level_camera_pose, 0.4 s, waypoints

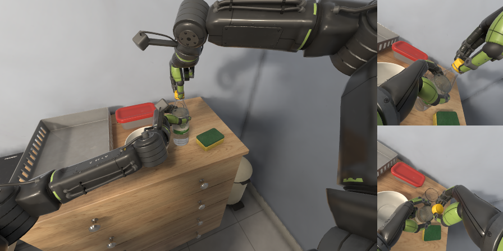R -31 242 461, 1 100 0, -24 0 97, 22, tips 15 28 124, 24 65 125, 5 66 126, -10 41 58, -22 40 53. L -31 331 464, 66 33 68, 72 1 -70, 54, tips 16 -9 124, 25 -77 125, 7 -80 125, -10 -43 56, -22 -42 51. Camera 460, 0 64 77, 100 0 0
R492561365501600500476500597022t500500500i500500500m500500500r500500500l500500500 L492583366566533568572501430054t500500500i500500500m500500500r500500500l500500500

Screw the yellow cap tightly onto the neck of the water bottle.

R492560365500600501534499594007t504539482i498480493m500478490r499501498l500501498 L492585366566534568572500430039t501471496i497515497m499514497r500501500l501501501
